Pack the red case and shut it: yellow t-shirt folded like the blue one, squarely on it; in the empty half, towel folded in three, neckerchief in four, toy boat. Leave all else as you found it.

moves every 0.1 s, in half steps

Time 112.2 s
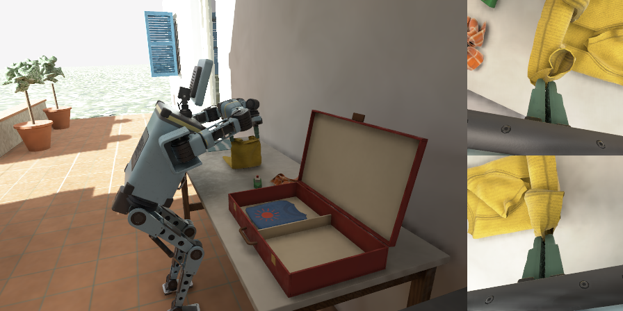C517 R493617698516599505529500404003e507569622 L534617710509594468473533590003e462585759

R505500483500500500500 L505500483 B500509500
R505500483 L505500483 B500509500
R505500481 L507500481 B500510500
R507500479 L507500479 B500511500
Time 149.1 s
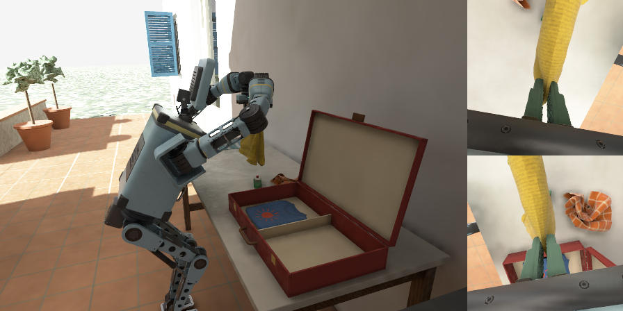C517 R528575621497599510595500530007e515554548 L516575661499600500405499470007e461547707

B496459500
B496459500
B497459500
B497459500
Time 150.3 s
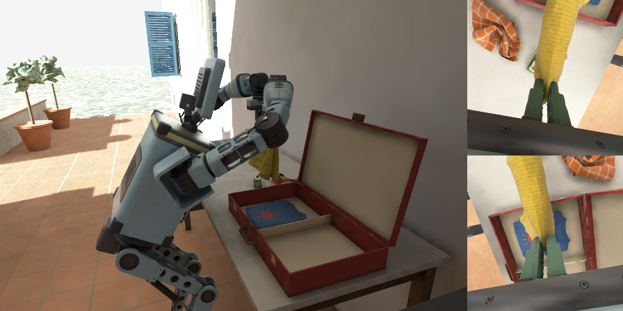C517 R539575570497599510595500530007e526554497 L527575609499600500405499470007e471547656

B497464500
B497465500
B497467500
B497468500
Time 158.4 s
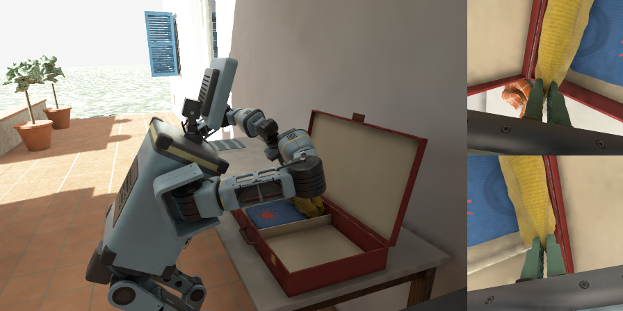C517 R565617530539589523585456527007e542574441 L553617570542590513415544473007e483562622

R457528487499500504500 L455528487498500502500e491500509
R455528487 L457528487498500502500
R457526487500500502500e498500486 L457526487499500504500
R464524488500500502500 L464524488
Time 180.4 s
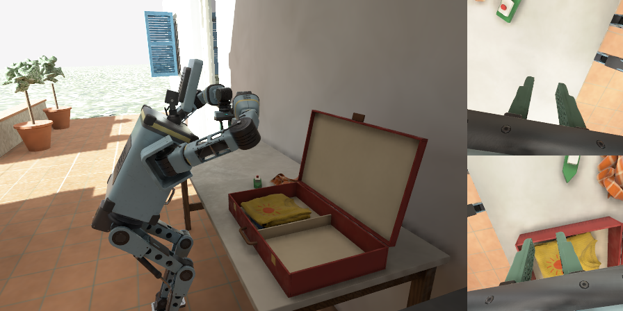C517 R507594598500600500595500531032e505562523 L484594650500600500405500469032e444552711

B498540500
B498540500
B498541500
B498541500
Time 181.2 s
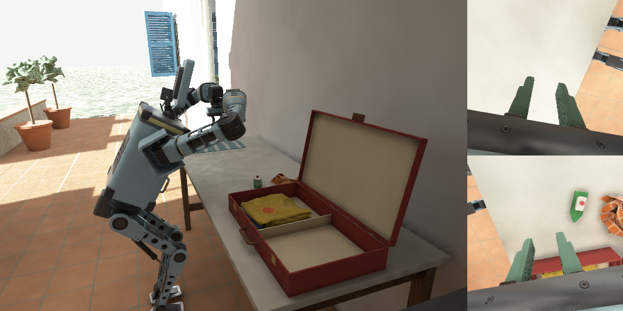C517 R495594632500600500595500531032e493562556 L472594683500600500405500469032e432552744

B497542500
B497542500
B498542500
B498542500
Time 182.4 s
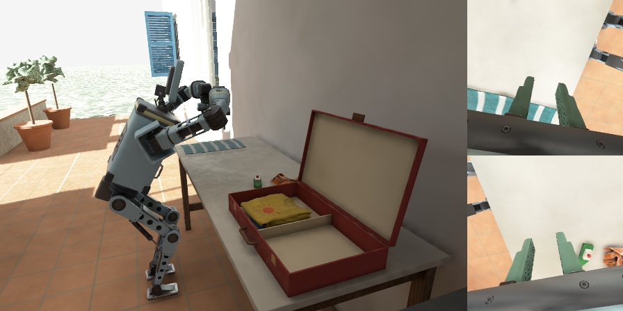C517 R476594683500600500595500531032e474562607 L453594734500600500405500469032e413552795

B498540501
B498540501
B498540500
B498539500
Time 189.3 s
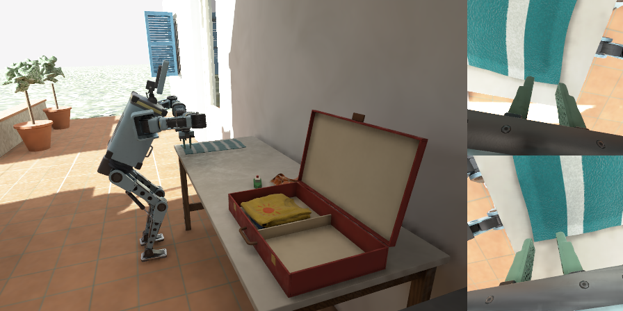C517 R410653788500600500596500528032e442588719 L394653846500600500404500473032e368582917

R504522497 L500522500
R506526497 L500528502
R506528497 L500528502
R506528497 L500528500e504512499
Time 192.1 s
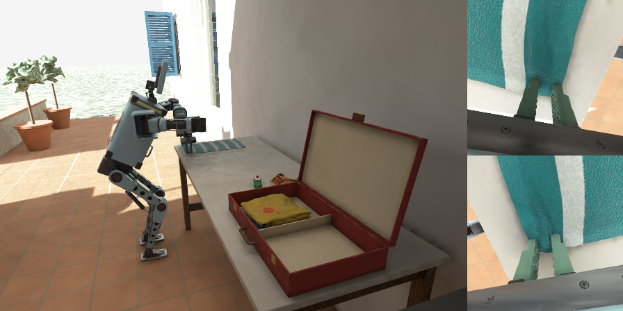C517 R413663788501600500596499528014e442594718 L396663847500600500404500473014e369588916

R506506501 L507506503
R506506499498502502496 L504504501500500500496
R506504499 L507504503
R506506499500500500497 L507506503500500500497
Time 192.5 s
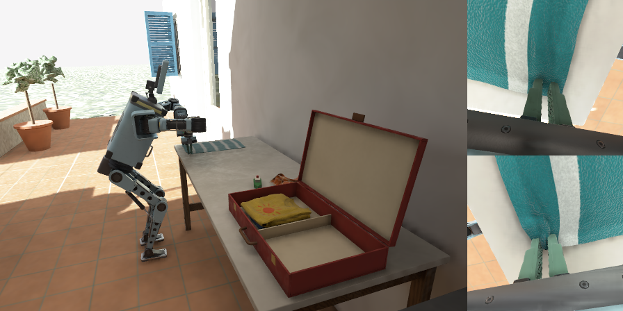C517 R414663788500600500596500527007e442594717 L397663847500600500404500473005e369588916

R506506501
L506504501
R506506501 L507504503
L507506503
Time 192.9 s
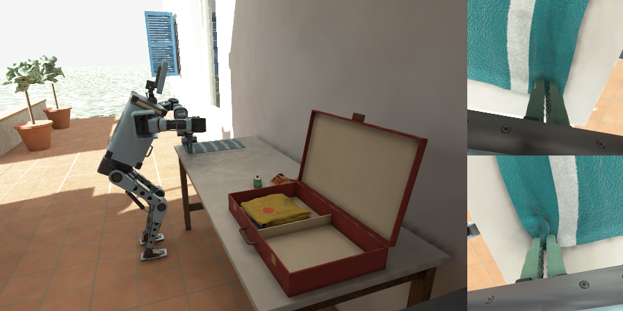C517 R415663788500600501596500528007e442594717 L397663847500600500404500473005e370588916

R504506499
hold
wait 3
L501494504
L501486504500498500515
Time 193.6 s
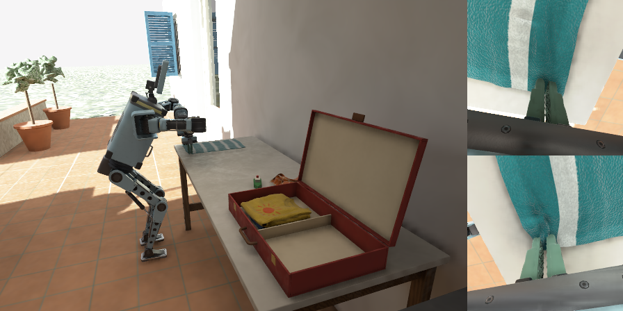C517 R415663788500600501596500528006e442594717 L397662848500600500404500473004e369588916

L501488504
L498492502500500500540
hold
L498500500500500500513
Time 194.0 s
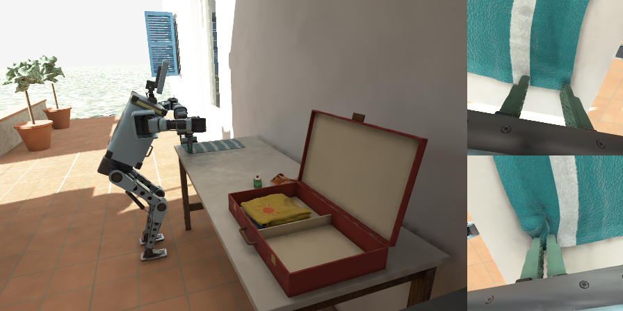C517 R415663788500600501596500528006e442594717 L397661848500600500404500472046e368587917

L498504500
L498508500
L500510500
L500512500
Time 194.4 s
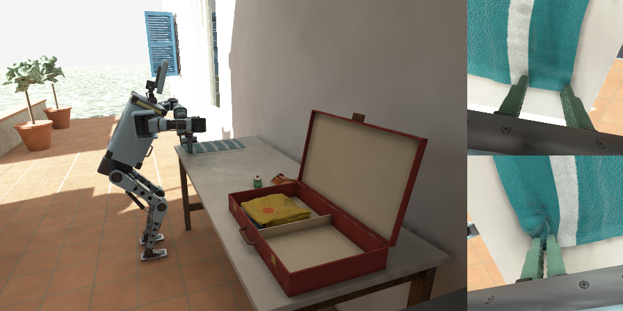C517 R415663788500600501596500528006e442594717 L397662848500600500404500472046e368587917

hold
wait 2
L500502500
L500504500
L500506500
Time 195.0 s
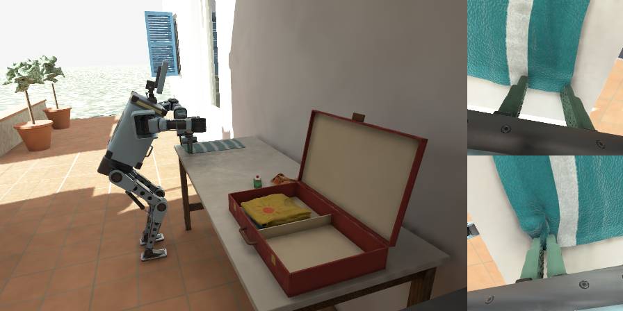C517 R415663788500600501596500528006e442594717 L397663848500600500404500472046e368588917

L500508500
L500508500
hold
hold
L500508500
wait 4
L502508500500500500494
hold
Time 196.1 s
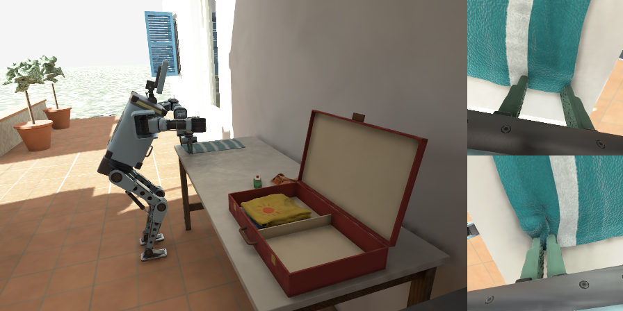C517 R415663788500600501596500528006e442594717 L397663848500600500404500472046e368588917

L504508501500500502490
L505508503
L507508503500500500495
L507508503
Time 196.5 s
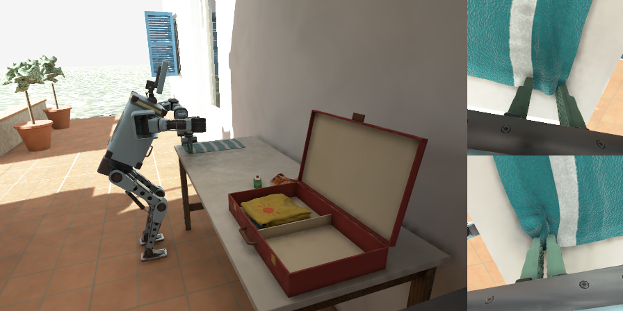C517 R415663788500600501596500528006e442594717 L397663848500600500404500472032e369588917

L507508503500500500495
hold
L507508503502500502495
L507508503
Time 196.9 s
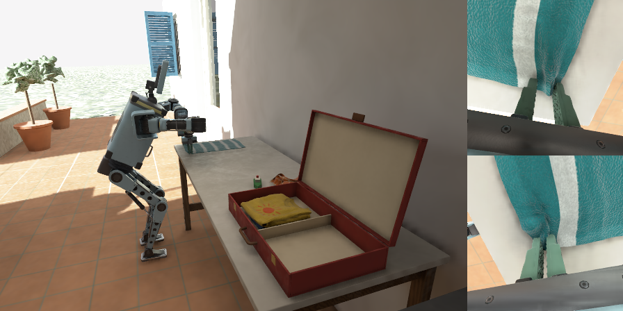C517 R415663788500600501596499528006e442594717 L398663848500600500404500473022e369588916

L507508503500500500496
L507508503
L507508503500498500494
L507508503
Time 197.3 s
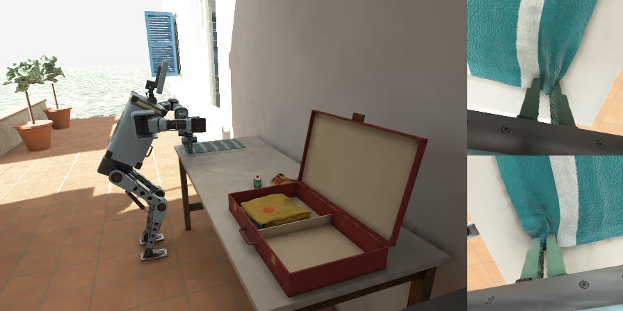C517 R415663788500600501596499528006e442594717 L399663849500600500404500472014e369588916

L505508503500500500495
L507508503
L507508503502500502495
L507508503
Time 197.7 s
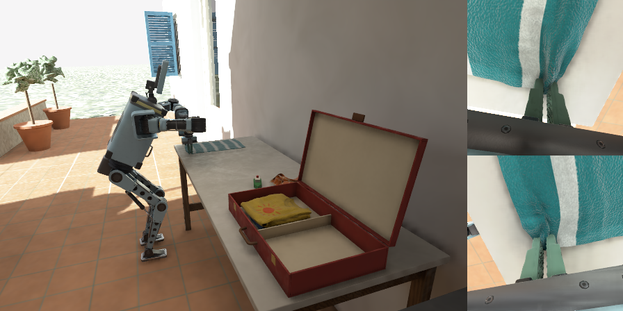C517 R415663788500600501596499528006e442594717 L400663849500600500404500472007e369588916

L507508503500500500500
L507508503
L507508503
hold
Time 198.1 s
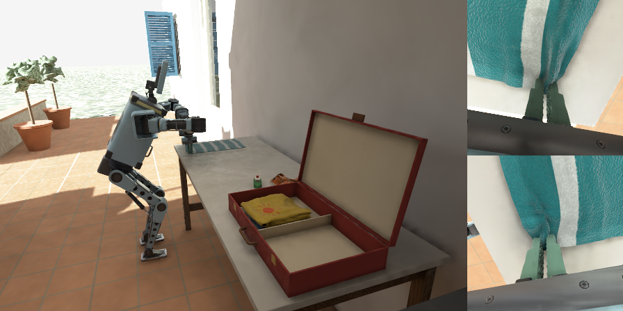C517 R415663788500600501596499528006e442594717 L401663849500600500404500473006e369588916

hold
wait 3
R506498499 L507502503
R510492500 L509494503
R511488502 L511490504500500500490
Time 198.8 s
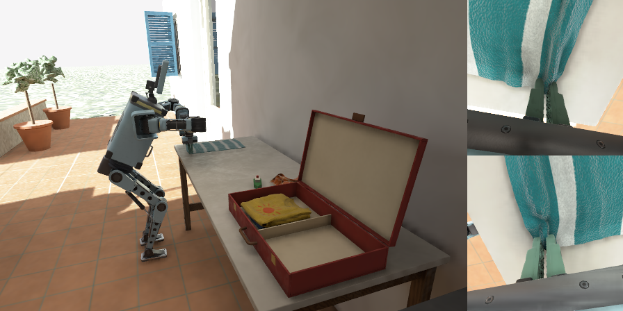C517 R416662788500600501596500527006e442593717 L402663849500600500404500473005e369588916

R511484504 L513484504
R517478505498500502500 L517480505500500502500
R527474506497500505500 L523476504499500506500
R532472507497500507500 L527476506499500506500
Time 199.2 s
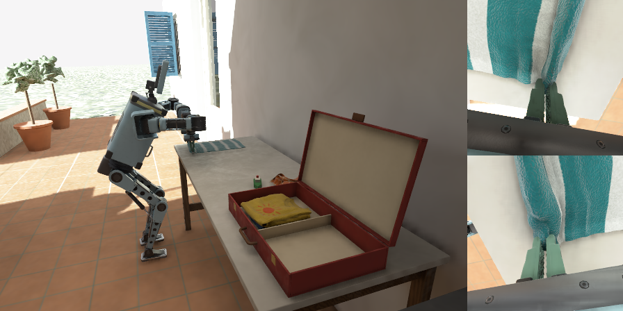C517 R420657789499600499596502528006e442591717 L405658850498600499404498473004e370586916

R532470507499500506500 L527476506499500506500
R530470507499500506500 L525476506499500506500
R530472507499500504500 L525474506499500504500
R532472507497500505500 L526474508499500504500
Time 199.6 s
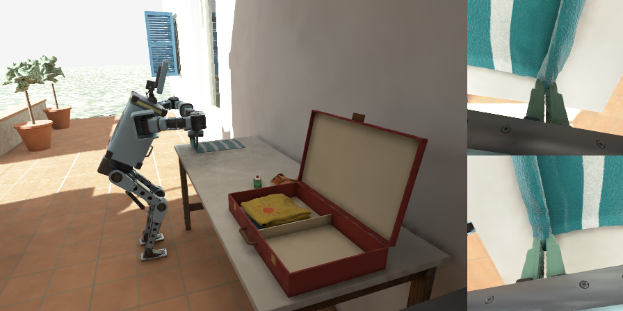C517 R426651791494600499596506528006e442588716 L411653852494600498404494473004e371584914

R532472507497500507500 L526476508499500506500
R530472509499500506500 L527476506499500506500
R530472507499500504500 L527476506499500506500
R532472507499502504500 L525476506499498506500
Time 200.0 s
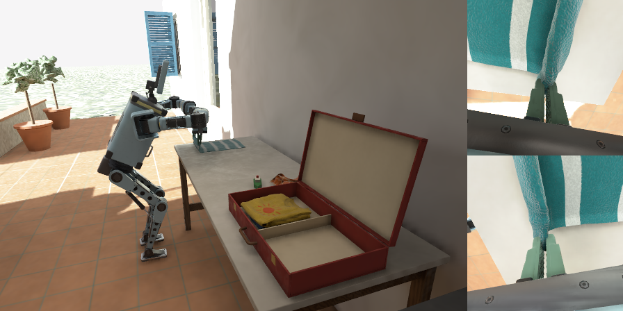C517 R433645793490599497596511528006e442586718 L417648853489599497404489473004e373582913

R532472507499502506500e500496502 L525476506497500507500e510486488
R532472507497500507500e500484514 L525474506497500507500
R530474507497500507500 L526476508499500506500
R528484508499500506500 L523488506499500506500
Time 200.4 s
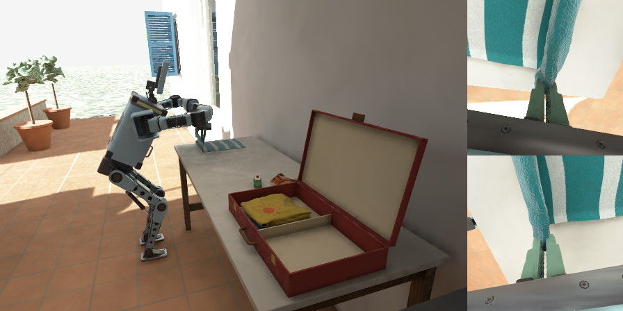C517 R439639795485599496595515527006e442584720 L422642855485599496405484473004e376580910

R523500506499500506500 L523500506499500506500
R523506504497500507500 L523506506499500506500
R523508504497500507500 L523506506497500507500
R523514506497500507500 L521512507497500509500
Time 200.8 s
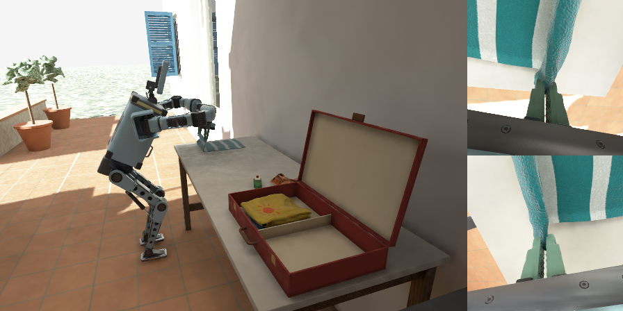C517 R444639796480598494594521527006e442585723 L427643856480598494406479473004e379581907

R525520506497500507500 L521518507499500508500
R525524506499500506500 L521522505499500506500
R525524506499500506500 L521520505499500506500
R525524504499500504500 L521520507499500506500
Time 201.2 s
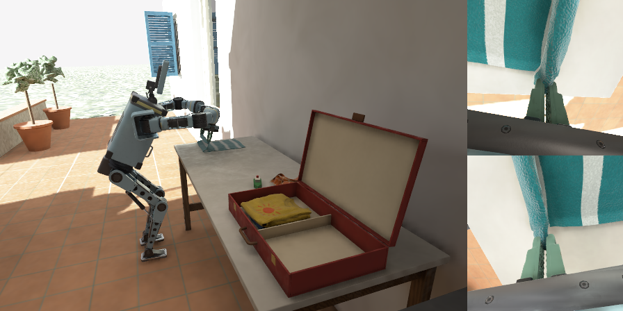C517 R450644797475597493593526526006e443589727 L432647857475597493407474473004e383585904

R525524504497500505500 L521520507499500506500
R527524506497500507500 L521520507497500507500
R527522506499500506500 L521520507499500506500
R525524506499500506500 L521520505499500506500e519508477
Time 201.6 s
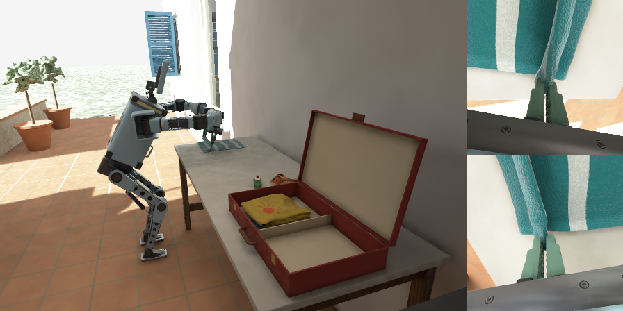C517 R456649799471595492592531526005e443592732 L437651859470595491409469474004e386588900

R525524504497500507500 L521520505499500506500
R525524506497500507500 L523518506497500507500
R525524506499500506500 L521522507499500506500
R525522506499500504500 L521520507499500506500
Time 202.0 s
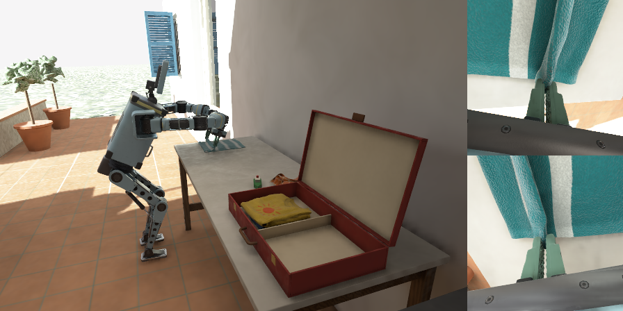C517 R461654800466593491590536526005e442596738 L441655860466593490410464474004e391591895

R525522504497500505500 L521520505499500506500
R525524504497500507500 L521520505499500506500
R525522506499500506500 L521518507499500506500
R521518505 L517514505
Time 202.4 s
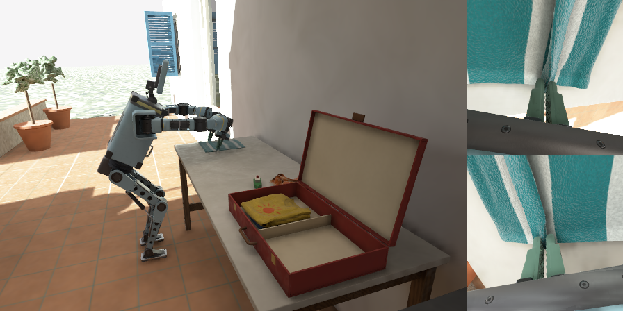C517 R466658801461592489588540525005e440599747 L446659861461591489412460475004e395595888

R517512503 L515510504
L507506503
L502504502
hold
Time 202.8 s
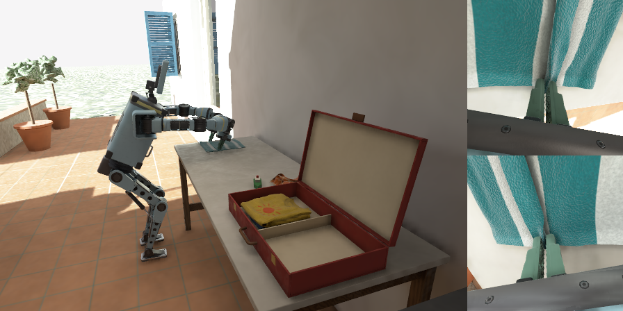C517 R468660802461591490588540525006e440600750 L448660861461591489412459475004e396596885

hold
R504500501501500492504 L504500501503500491510
R509498503503500481514e509482468 L509500503505500481515
R511498502506500477500e511478458 L511498502506500475500
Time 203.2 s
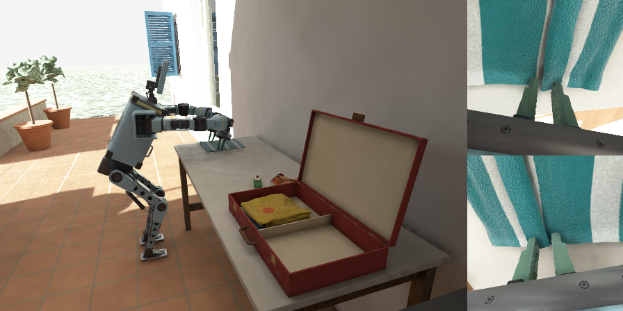C517 R470660802469595491591532525020e441599747 L449661862469595491409468474019e394595888

R511498502508500474506 L511498502508500474507
R513500504508500472500 L511500502508500474500e479476532
R513502504508498472500 L515500504508500472500
R517506505506498475500 L521502507506500475500
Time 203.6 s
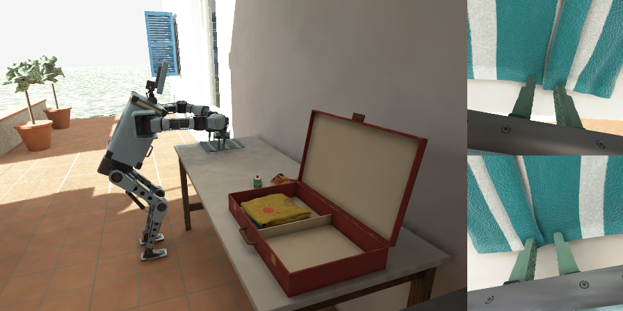C517 R472660803488599496595512527026e442595739 L452661863488599497405488472026e390591895

R523506506505500479500 L528508508507500479500
R528506508505500483500 L532506507505500483500
R530504507504500487500 L532504509504500487500
R527502506 L530502509
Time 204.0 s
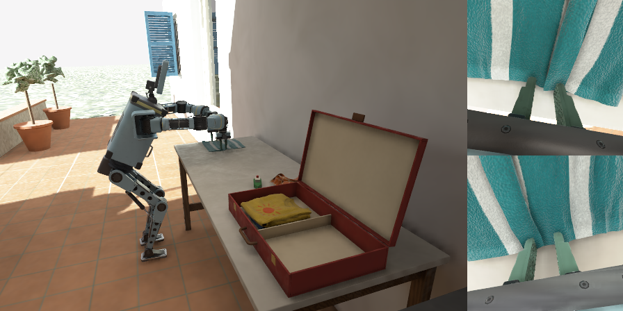C517 R478661804500600499596500527026e442595737 L458661864499600501404500472026e390591896

R528500508 L530500509
R525488506 L528488508
R521474505500500500504 L523474506500500500504
R515466506 L519466505
